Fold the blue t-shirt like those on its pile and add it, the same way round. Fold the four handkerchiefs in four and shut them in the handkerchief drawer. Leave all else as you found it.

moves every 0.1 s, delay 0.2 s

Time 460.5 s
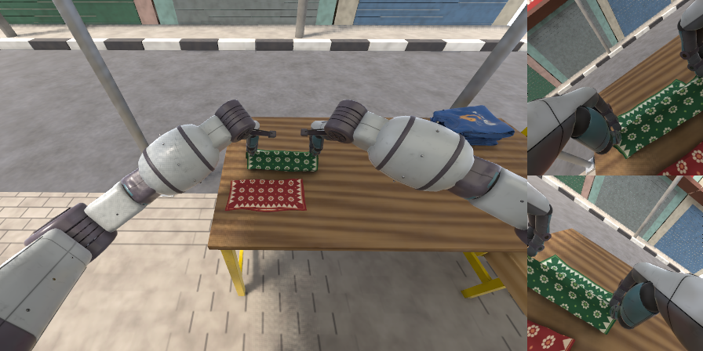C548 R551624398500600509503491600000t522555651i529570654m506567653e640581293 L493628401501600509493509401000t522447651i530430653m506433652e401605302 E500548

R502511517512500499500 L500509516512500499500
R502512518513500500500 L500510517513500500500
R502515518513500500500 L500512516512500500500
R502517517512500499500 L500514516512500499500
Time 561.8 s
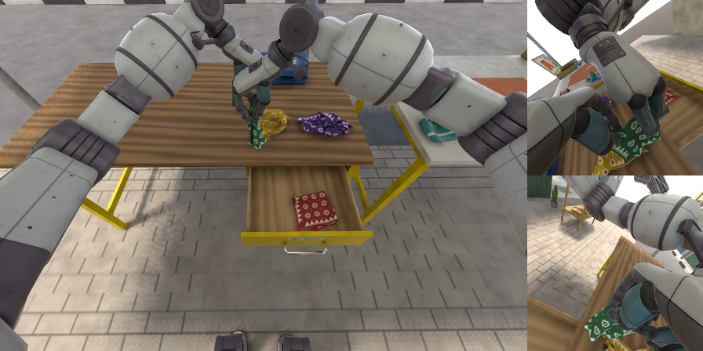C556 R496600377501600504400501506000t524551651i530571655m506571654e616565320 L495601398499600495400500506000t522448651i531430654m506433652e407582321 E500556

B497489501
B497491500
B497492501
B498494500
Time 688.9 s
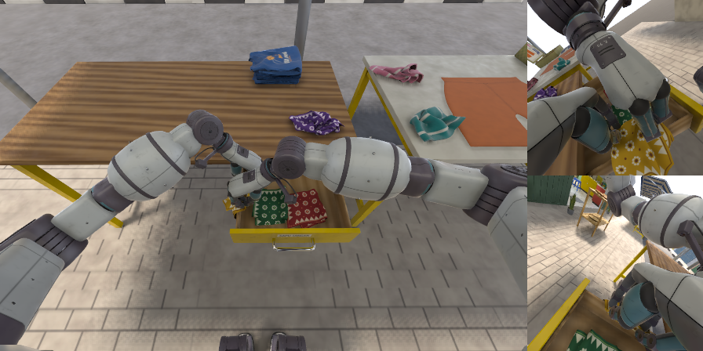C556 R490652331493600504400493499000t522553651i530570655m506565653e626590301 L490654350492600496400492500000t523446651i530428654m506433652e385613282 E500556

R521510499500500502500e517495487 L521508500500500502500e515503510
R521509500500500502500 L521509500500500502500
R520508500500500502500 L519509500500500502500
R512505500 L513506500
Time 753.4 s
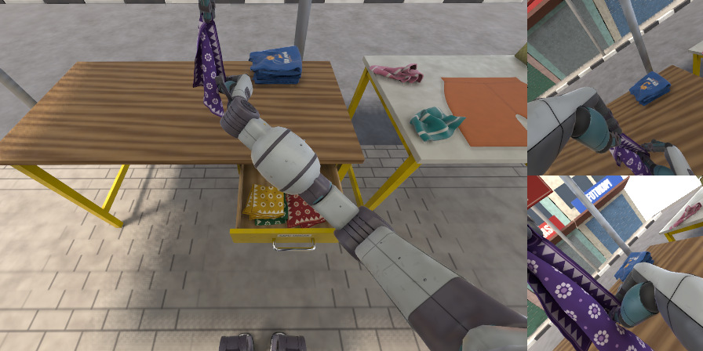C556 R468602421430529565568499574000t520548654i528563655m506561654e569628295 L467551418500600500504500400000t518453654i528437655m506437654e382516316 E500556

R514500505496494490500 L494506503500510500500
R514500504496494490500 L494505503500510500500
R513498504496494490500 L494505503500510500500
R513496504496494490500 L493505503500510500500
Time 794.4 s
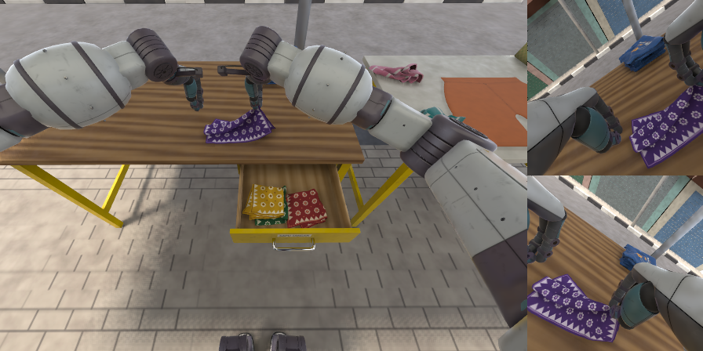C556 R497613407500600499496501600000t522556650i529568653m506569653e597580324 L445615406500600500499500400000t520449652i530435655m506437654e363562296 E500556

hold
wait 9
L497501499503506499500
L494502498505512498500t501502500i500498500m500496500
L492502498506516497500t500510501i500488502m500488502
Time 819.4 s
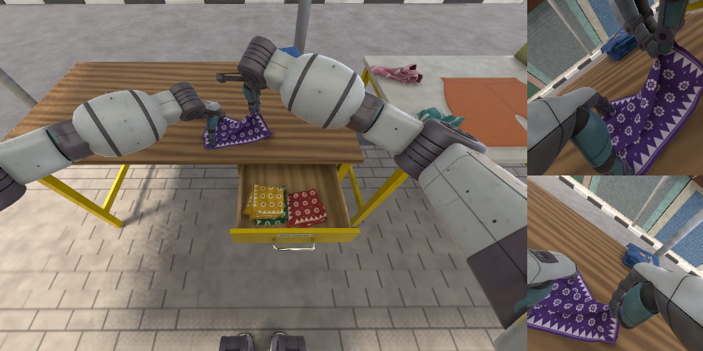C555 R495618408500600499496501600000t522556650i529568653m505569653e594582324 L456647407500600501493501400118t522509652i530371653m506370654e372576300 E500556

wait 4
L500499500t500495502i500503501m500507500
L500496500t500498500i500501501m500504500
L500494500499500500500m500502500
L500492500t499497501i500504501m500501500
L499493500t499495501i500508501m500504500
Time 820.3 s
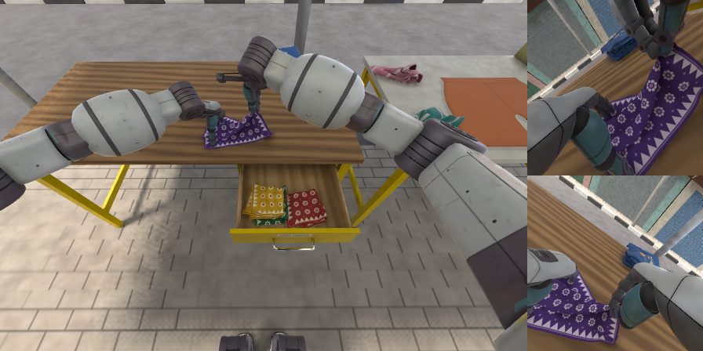C556 R495618408500600499496501600000t522556650i529568653m505569653e594582324 L456646407500600500493500400112t522506653i530372654m506375655e372575300 E500556

L498495500t499491501i500511501m500508500
L497497501500499500500t500490500i500510500m500510500
L497497501t500491500i500509500m500511500
L497497501500499500500t500498499i500508499m500510499
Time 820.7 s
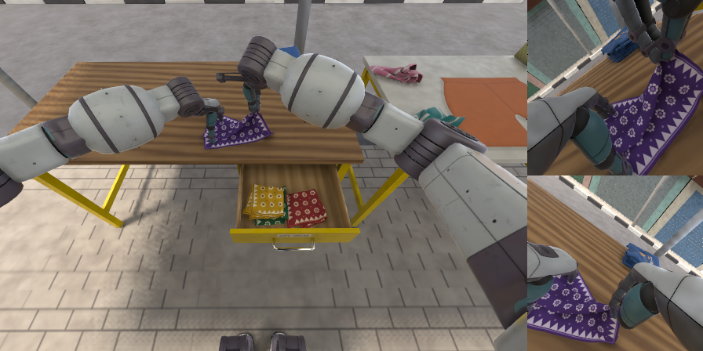C556 R495618408500600499496501600000t522556650i529568653m505569653e594582324 L455643407500600500493500400102t522501654i530380655m506378655e371574300 E500556

L497497501500499500500t500498500i500502500m500505500
L497497501i500503500m500503500
L497498501500499500500t500496500
L497497501t500501500i500500499
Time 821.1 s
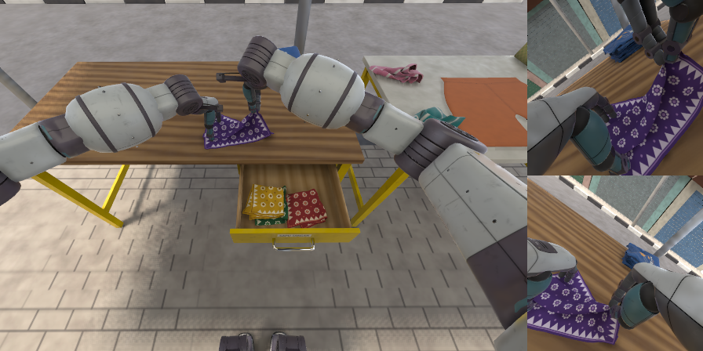C556 R495618408500600499496501600000t522556650i529568653m505569653e594582324 L454642407500600500495500400083t522494653i530391655m506390654e371574300 E500556

L497497500500499500500t500501500i500499500
L497497500500498500500t500495500i500503500m500503500
L498497500t500499500i500501500m500501500
L498497501
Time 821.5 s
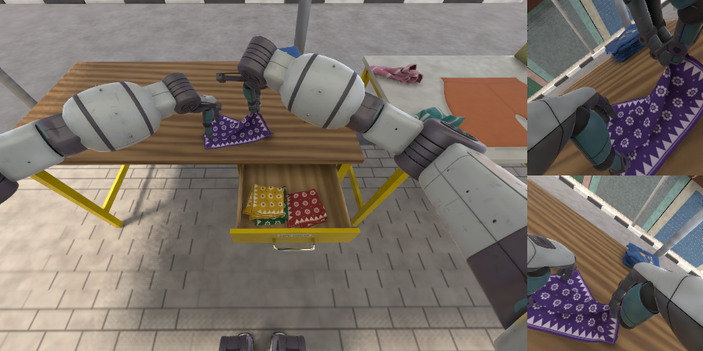C556 R495618408500600499496501600000t522556650i529568653m505569653e594582324 L453641408500600500496500400082t522493654i530391654m506391654e370573299 E500556

L497498501500499500500i500499500
L498499501
hold
hold
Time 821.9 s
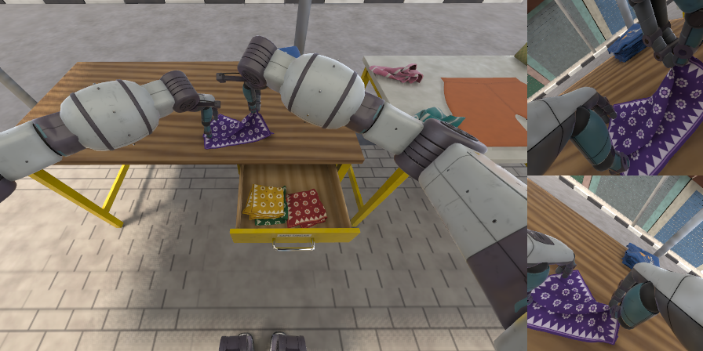C556 R495618408500600499496501600000t522556650i529568653m505569653e594582324 L452640408500600500498500400079t522491654i530392655m506392654e370573299 E500556

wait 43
L502503501500501500500t500503500i500498500m500497500
L505507501
L506509502500501500500m500498500
L506508502500501500500
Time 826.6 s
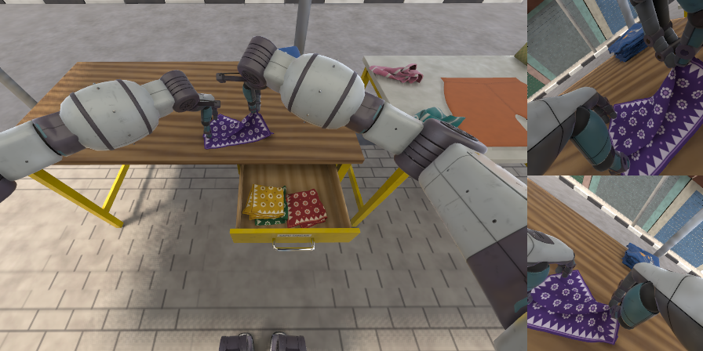C556 R495618408500600499496501600000t522556650i529568653m505569653e594582324 L452640408500600500498500400080t521492654i530391655m506392654e370573299 E500556

L503507502500501500500
L501506500
L500506500e500499501
L500506500
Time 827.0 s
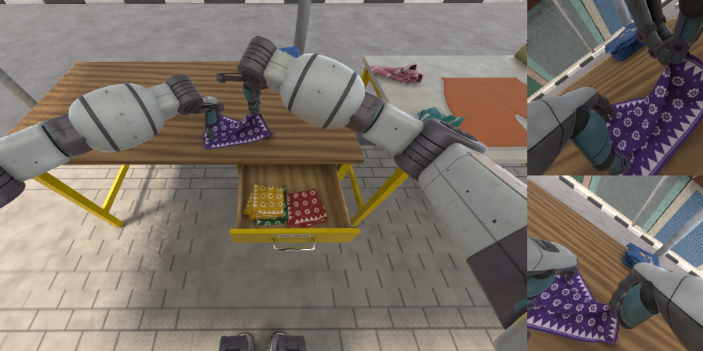C556 R495618408500600499496501600000t522556650i529568653m505569653e594582324 L454643409500600500496500400084t521494654i530390655m506390654e372575300 E500556

hold
hold
hold
hold
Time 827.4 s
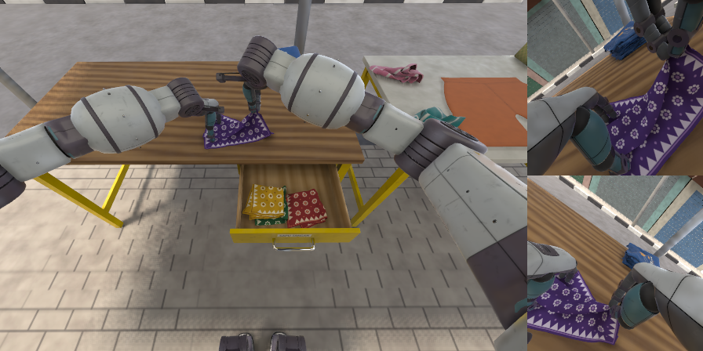C556 R495618408500600499496501600000t522556650i529568653m505569653e594582324 L454645409500600500496500400084t521494654i530390655m506390654e372575300 E500556

hold
hold
L500500499
hold
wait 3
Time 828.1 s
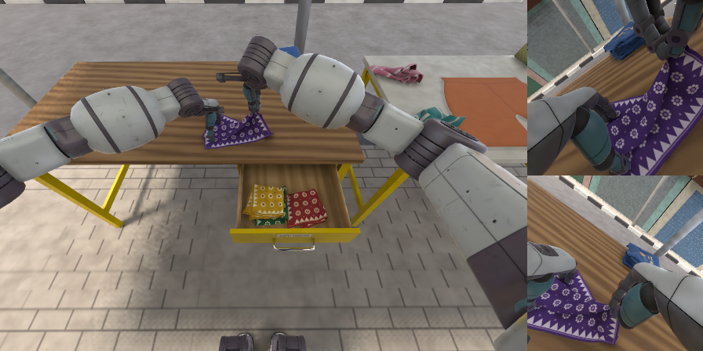C556 R495618408500600499496501600000t522556650i529568653m505569653e594582324 L454645409500600500496500400084t521494654i530390655m506390654e372575300 E500556

L500501500
L500503500
L500504500
L500504500
L500503500
L500504500
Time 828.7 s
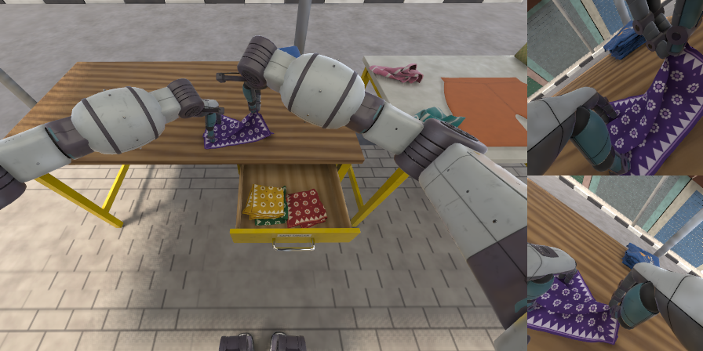C556 R495618408500600499496501600000t522556650i529568653m505569653e594582324 L454646409500600500496500400084t521494654i530390655m506390654e372575300 E500556

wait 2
L500504500
Lt500499500
Lm499499501
hold
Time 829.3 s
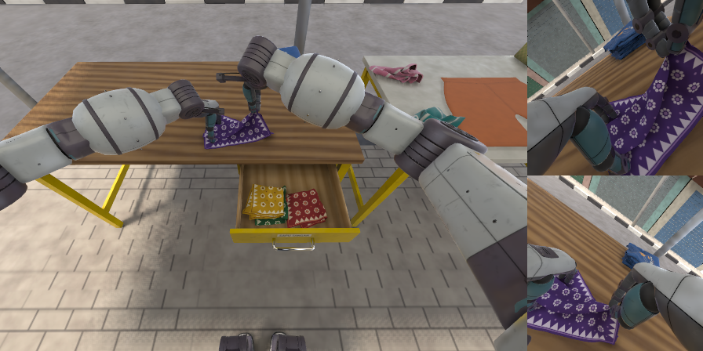C555 R495618408500600499496501600000t522556650i529568653m505569653e594582324 L454646409500600500496500400084t521495653i530390655m506390654e372576300 E500556

Lt500499499
hold
Lt500501500i500498500m500496501
Lt500502500
Lm500495501
Lt500501500
Lm500495500
Lt500502500i500498500m500494500
Lm500494500
hold
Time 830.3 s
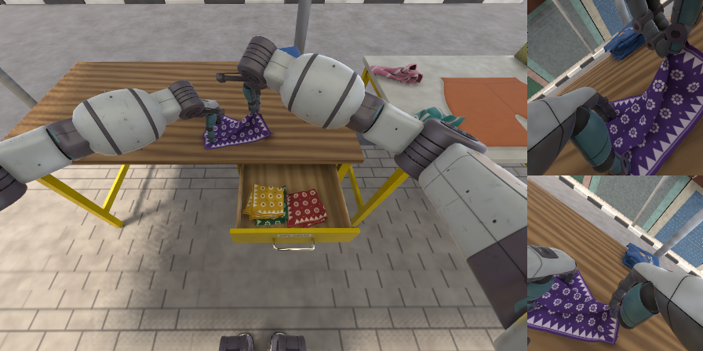C555 R495618408500600499496501600000t522556650i529568653m505569653e594582324 L454646409500600501496501400088t521496653i530388655m506388654e372576300 E500556

L500504500t500502501m500496501
Lt501504501i500498500m500495501
Lt501504500
hold
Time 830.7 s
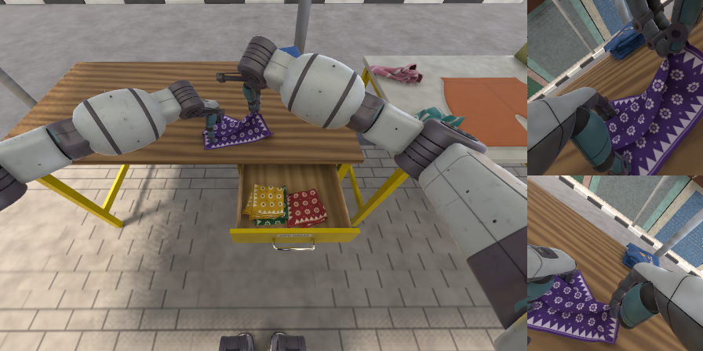C555 R495618408500600499496501600000t522556650i529568653m505569653e594582324 L454646409500600501496501400092t521498653i530386655m505384654e372576300 E500556

Lt501500500i500501500m501500500
Lt500495501i500504500m500503500
Lt500492501i500505500
Lt500495500i500503500
Lt500500499i500497500m500501500
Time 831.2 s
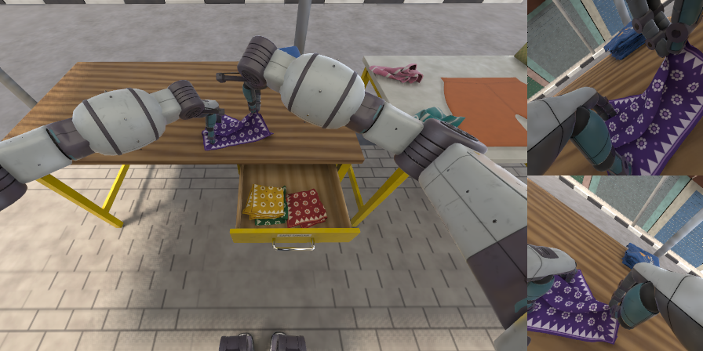C555 R495618408500600499496501600000t522556650i529568653m505569653e594582324 L454646409500600501496501400094t522500654i530387655m506383654e372576300 E500556

Lt500506499i500492500m500498500
Lt500507500i500492500
Lt500507500i500494500m500497501
L500504499i500498500m500497501
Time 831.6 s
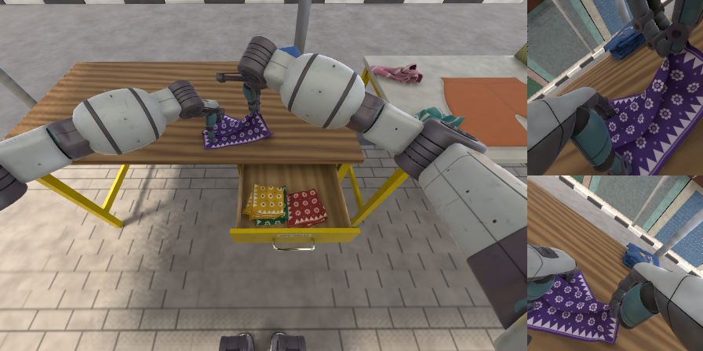C556 R495618408500600499496501600000t522556650i529568653m505569653e594582324 L454646409500600500496500400096t521500653i530383655m505383654e372576300 E500556

Lt500503500m501497501
Lt500503500i500499500m501495501
hold
Lt501503500i500498500m500493500
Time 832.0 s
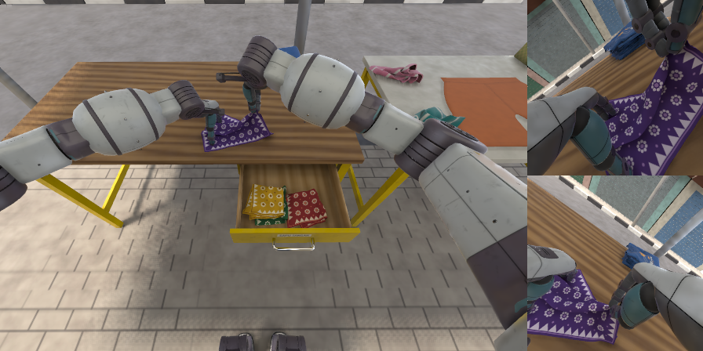C555 R495618408500600499496501600000t522556650i529568653m505569653e594582324 L454646409500600501496501400105t521506653i530380655m506381654e372576300 E500556

Lm500493500
Lt501503500i500498500m500493500
Li500498500m500494500
Lt500503499i500497500m500495500
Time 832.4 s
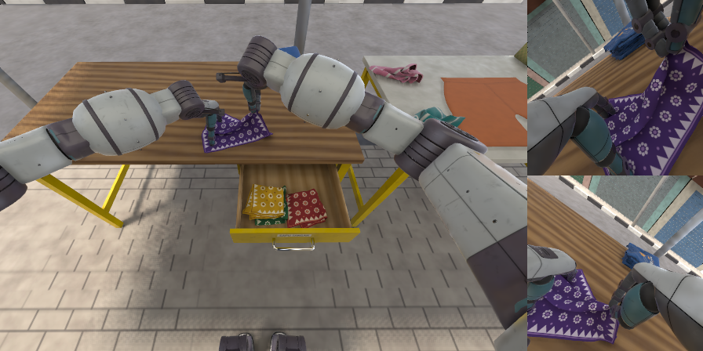C555 R495618408500600499496501600000t522556650i529568653m505569653e594582324 L454646409500600501496501400113t522509653i530378655m506375655e372576300 E500556

Lt500503499i499497500m500496500
Lt500503499m500497500
Lt500504499i500498500m500497500
L500504500t500502499m500498500
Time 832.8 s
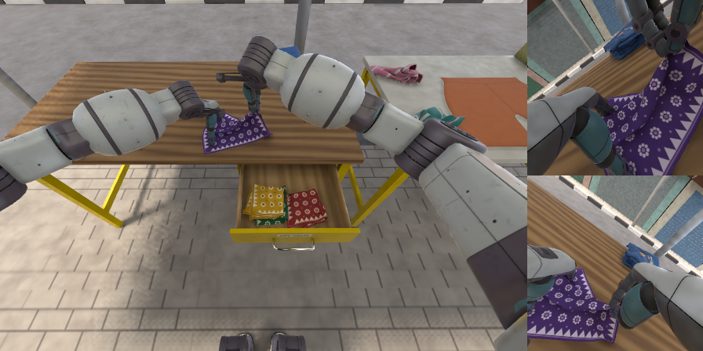C556 R495618408500600499496501600000t522556650i529568653m505569653e594582324 L454647409500600501496501400119t522512652i530373655m506370654e372576300 E500556

Li500497499m500497500
L500504500i500497499
hold
L499504500t500500501m499500501
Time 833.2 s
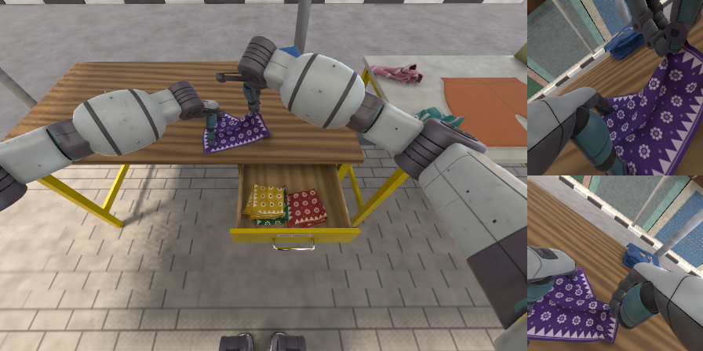C555 R495618408500600499496501600000t522556650i529568653m505569653e594582324 L454647409500600501496501400119t522514651i530371654m506367654e372576300 E500556

hold
L500505500m499502501
L500505500
Lm500503500
L499504500
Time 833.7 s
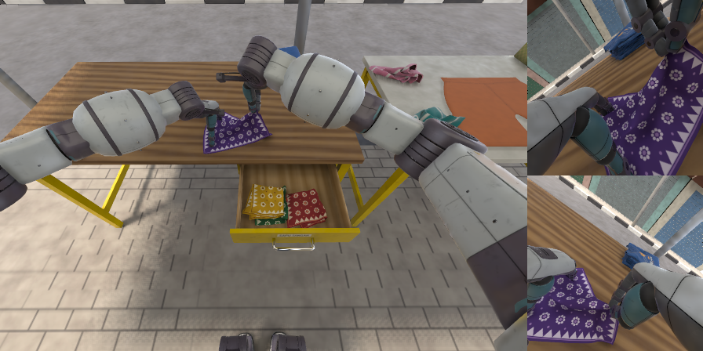C555 R495618408500600499496501600000t522556650i529568653m505569653e594582324 L454647409500600501496501400119t522515651i530370653m505367654e372576300 E500556

Lt500498501m500503501
Lm500504501
hold
Lm500505501
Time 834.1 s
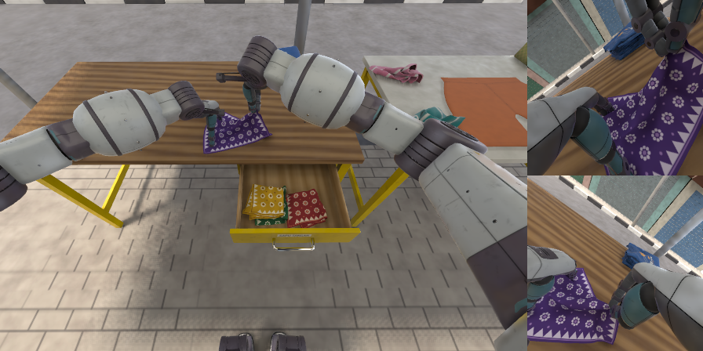C556 R495618408500600499496501600000t522556650i529568653m505569653e594582324 L454647409500600501496501400119t522514652i530370653m506367654e372576300 E500556

hold
Lm500505501
L500505499m500506501
hold
Lm500506502
hold
hold
hold
hold
hold
hold
Lm501505501
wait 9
Lm500506500
hold
hold
Lm500503501
hold
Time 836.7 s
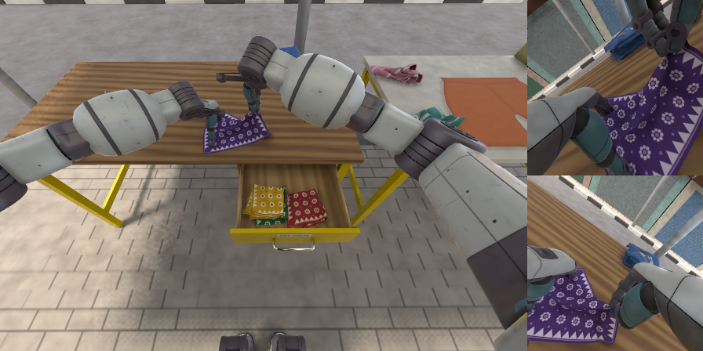C555 R495618408500600499496501600000t522556650i529568653m505569653e594582324 L454647409500600501496501400119t521514652i530370653m506372654e372576300 E500556

hold
Lm500502501
Lt501500500
hold
Lm500501501
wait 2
Lm500500501
hold
Lt500499500
hold
Lm500499501
hold
L500500501499500500500t500497501i500501501m500500501
L499498500498500500500
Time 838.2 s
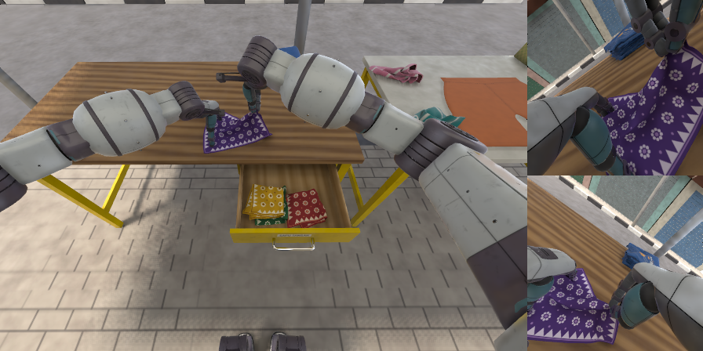C555 R495618408500600499496501600000t522556650i529568653m505569653e594582324 L454647409500600502496502400119t522513652i530370653m506371655e372576300 E500556

L499495500t500499501m500501500
L500491500t500501500
L500491501t500493501i500503500m500503499
L500494503499501500500t500489501i500506500m500505499
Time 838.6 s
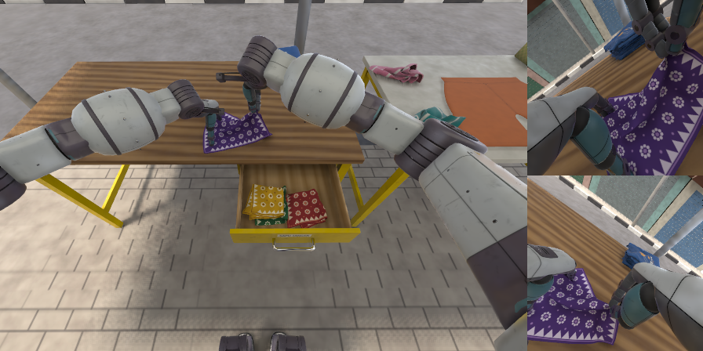C556 R495618408500600499496501600000t522556650i529568653m505569653e594582324 L454646409500600500496500400119t522511653i530372654m506371656e372575300 E500556

L500497505499502500500t500488500i500508500m500508499
L501497507t499490500i500507499m500510500
L501497506500501500500t499490500i500507499m500511500
L501497505500502500500t500490500i500508500m500511500
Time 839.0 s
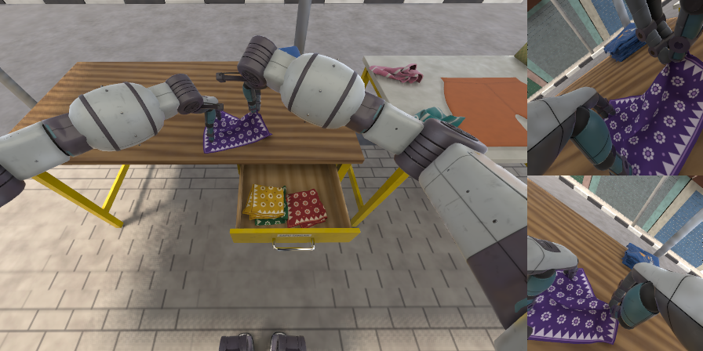C556 R495618408500600499496501600000t522556650i529568653m505569653e594582324 L454643410500600499495499400103t522501654i530380655m506376655e372574301 E500556

L500498505t500489500i500510500m500511500
L500498506500502500500t500490500i500511500m500511500
L500498506t500498500i500511500m500511500
L500498506500501499500t500498500i500504500m500505500
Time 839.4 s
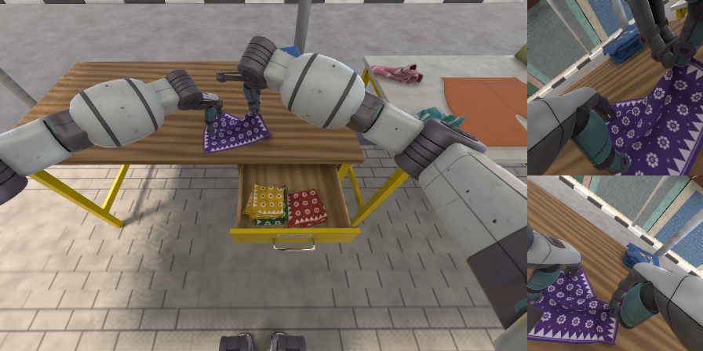C556 R495618408500600499496501600000t522556650i529568653m505569653e594582324 L454642412500600499493499400079t521489653i530390655m506390655e373574302 E500556

L500498505500502500500t500499500i500504500m500505500
L500498505500502500500m500502500
L501497505t500501500i500501500m500501500
L501497505500501500500t501491499i500507499m500504499
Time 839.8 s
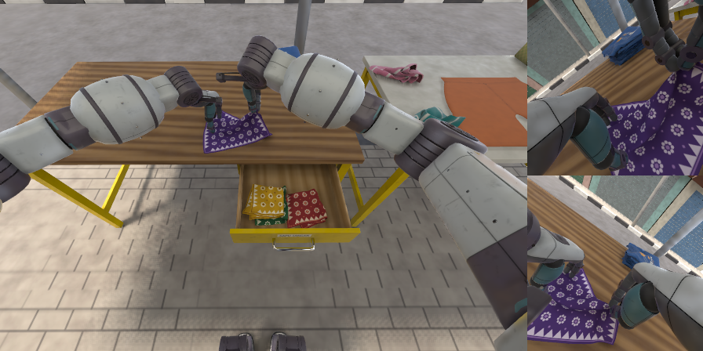C556 R495618408500600499496501600000t522556650i529568653m505569653e594582324 L454641415500600499490499400065t521485654i530399655m506400655e374573303 E500556

L500497506500502500500t500499500i500501500m500501500
L500498506t500497500i500502500m500501500
L500498506500502500500t500503500i500497500m500498500
L501497505t500501500
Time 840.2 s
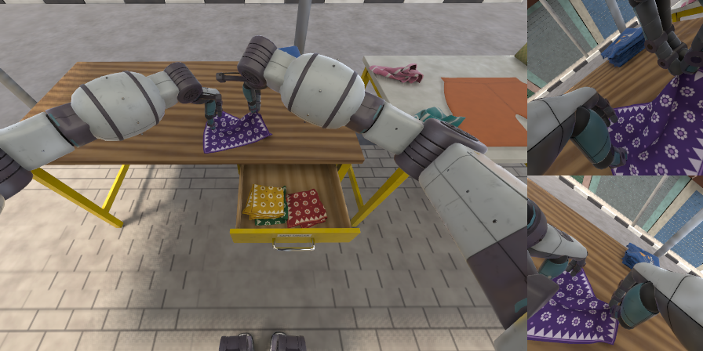C556 R495618408500600499496501600000t522556650i529568653m505569653e594582324 L455639417500600499488499401056t522480653i529405654m506403654e375573304 E500556

L501498504500501500500m500499500
L500499502e501496502
hold
hold
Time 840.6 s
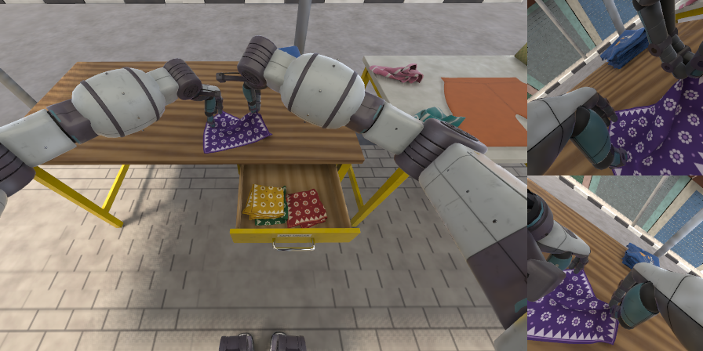C556 R495618408500600499496501600000t522556650i529568653m505569653e594582324 L455638419500600499486499401060t522482653i530402654m506402654e376572306 E500556

hold
hold
hold
hold
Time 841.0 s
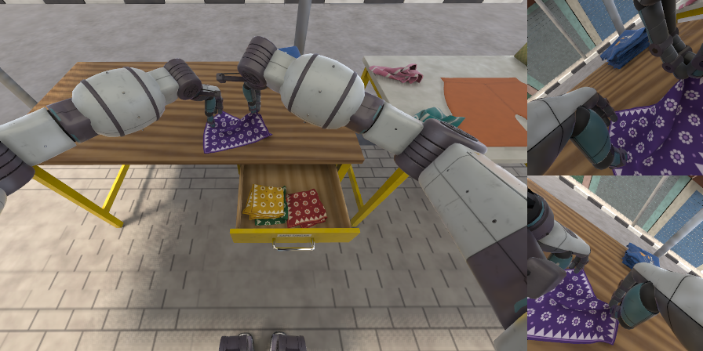C556 R495618408500600499496501600000t522556650i529568653m505569653e594582324 L455639419500600499486499401060t522482653i530402654m506401654e376571306 E500556

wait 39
L500505500
L501509500
L501512500
L501511500
L500511500501500500500
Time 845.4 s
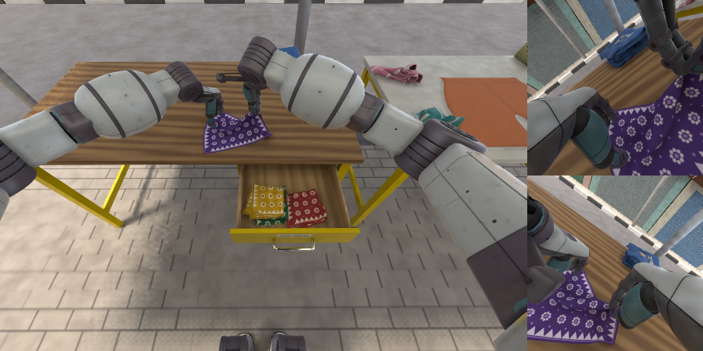C556 R495618408500600499496501600000t521556650i529568653m505569653e594582324 L455641419500600499486499401060t522482653i530402654m506401654e377572306 E500556

L500509500
L500506499
hold
hold
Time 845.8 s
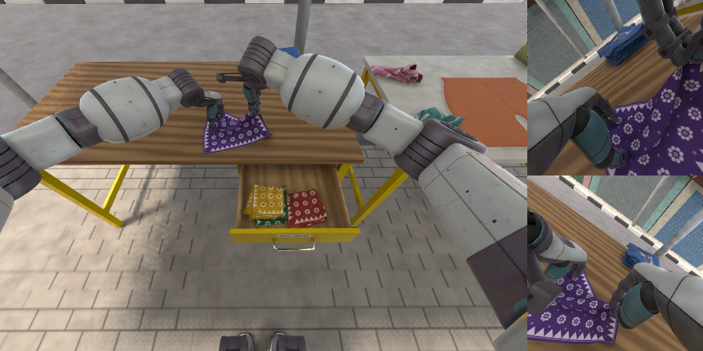C556 R495618408500600499496501600000t521556650i529568653m505569653e594582324 L455645419500600499486499401060t522482653i530402654m506401654e377574305 E500556

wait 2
L500502500
L500503500
L500504500
L500503501
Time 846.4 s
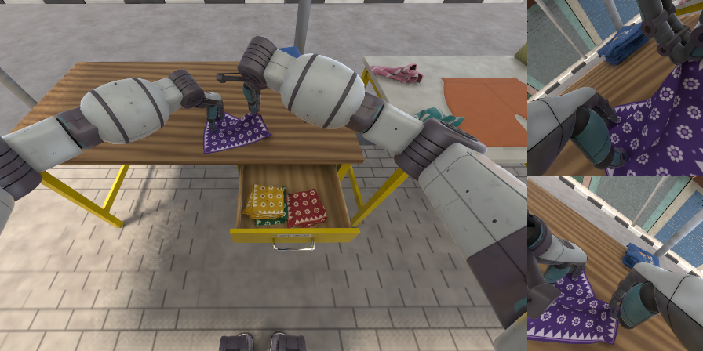C556 R495618408500600499496501600000t521556650i529568653m505569653e594582324 L455646419500600499486499401060t522482653i530402654m506401654e377575305 E500556

L500504500
L500504500
hold
hold
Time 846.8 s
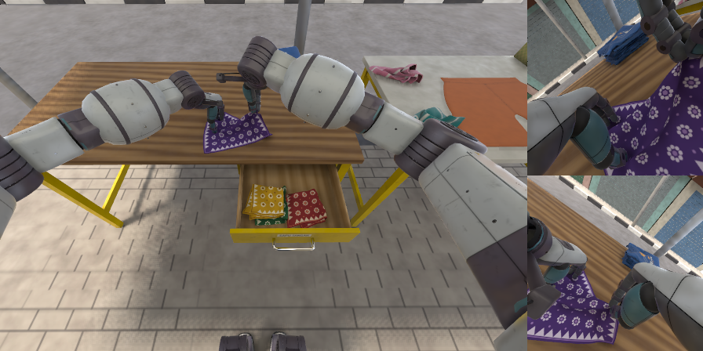C555 R495618408500600499496501600000t521556650i529568653m505569653e594582324 L455647419500600500486500401060t522482653i529402654m506402654e377575305 E500556

hold
Li501500501
hold
Lm499500501
hold
Lt499500500
Lt499501500i500498500m500498501
L500504501t500502500i500497500m500497501
L500504502m500497500
L500504503t500504499i500495499m500494500
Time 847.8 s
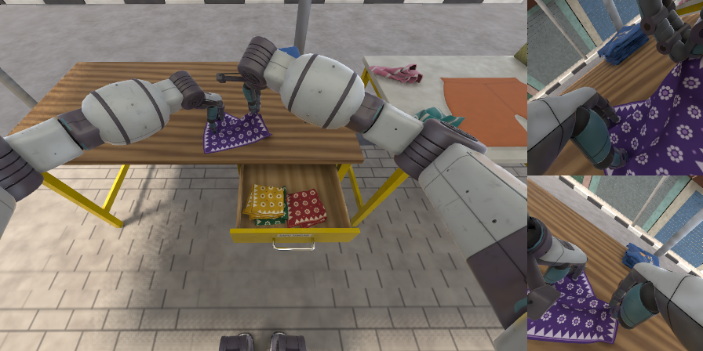C555 R495618408500600499496501600000t521556650i529568653m505569653e594582324 L455646419500600500486500401060t521483653i530402655m505402655e377576305 E500556

L500504503t500502499i500497499m500495500
L500504503t500505499i500494499m501492500
Lt500503500i500497500m501494501
L501503502t500506501i500494501m501491501
